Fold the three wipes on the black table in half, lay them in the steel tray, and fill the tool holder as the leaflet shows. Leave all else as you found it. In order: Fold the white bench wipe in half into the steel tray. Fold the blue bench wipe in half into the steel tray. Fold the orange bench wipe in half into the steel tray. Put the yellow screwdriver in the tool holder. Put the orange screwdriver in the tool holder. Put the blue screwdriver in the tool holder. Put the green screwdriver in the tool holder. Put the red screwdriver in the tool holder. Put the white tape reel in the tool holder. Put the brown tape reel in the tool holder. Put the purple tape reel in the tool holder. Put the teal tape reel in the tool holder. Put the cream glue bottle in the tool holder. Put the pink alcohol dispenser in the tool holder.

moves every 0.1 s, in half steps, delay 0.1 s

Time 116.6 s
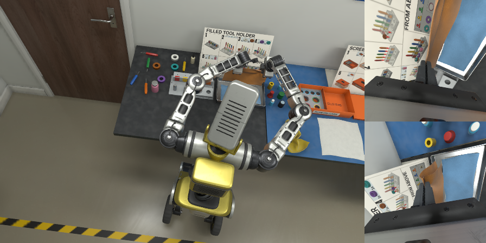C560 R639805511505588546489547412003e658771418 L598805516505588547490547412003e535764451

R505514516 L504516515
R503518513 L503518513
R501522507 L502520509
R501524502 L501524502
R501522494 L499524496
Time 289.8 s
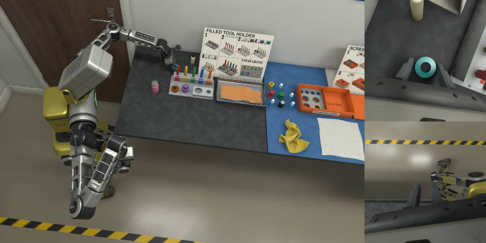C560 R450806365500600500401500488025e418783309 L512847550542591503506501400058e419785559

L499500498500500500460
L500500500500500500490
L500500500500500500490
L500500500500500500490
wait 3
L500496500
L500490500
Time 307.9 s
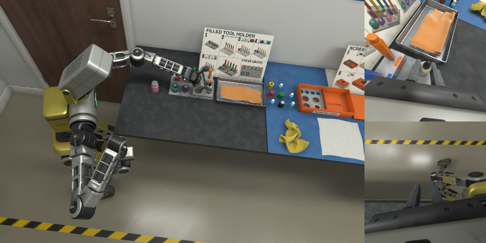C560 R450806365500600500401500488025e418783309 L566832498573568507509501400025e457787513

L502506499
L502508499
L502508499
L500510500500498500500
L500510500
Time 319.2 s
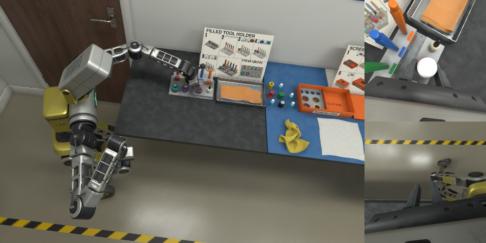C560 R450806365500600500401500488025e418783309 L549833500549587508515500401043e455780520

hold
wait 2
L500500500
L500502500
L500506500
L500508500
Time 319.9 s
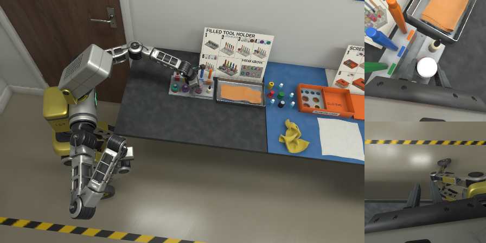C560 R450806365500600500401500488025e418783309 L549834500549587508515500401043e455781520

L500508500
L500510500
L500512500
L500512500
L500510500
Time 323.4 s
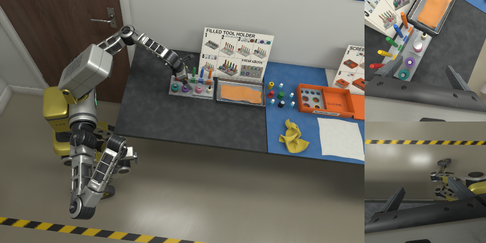C560 R450806365500600500401500488110e418783309 L528799486550587508515500401110e446759528

L479478481
L489488486
L495494494
hold
hold
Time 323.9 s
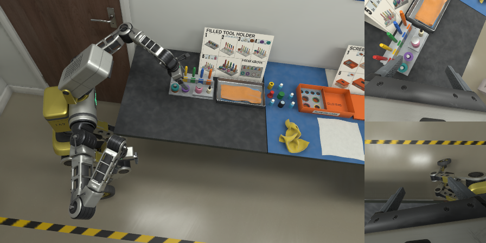C560 R450806365500600500401500488110e418783309 L524794482549587508515500401110e445757528

hold
hold
hold
hold
hold
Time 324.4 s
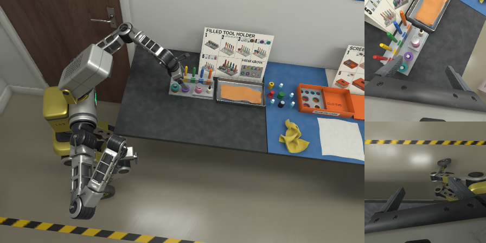C560 R450806365500600500401500488110e418783309 L524794482549587508515500401110e445757528

hold
hold
hold
hold
hold
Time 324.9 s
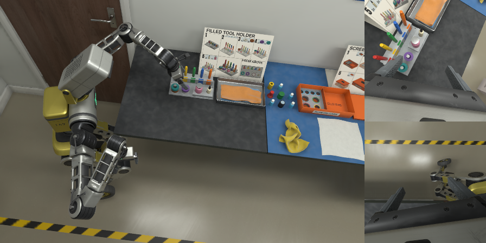C560 R450806365500600500401500488110e418783309 L524794482549587508515500401110e445757528

done
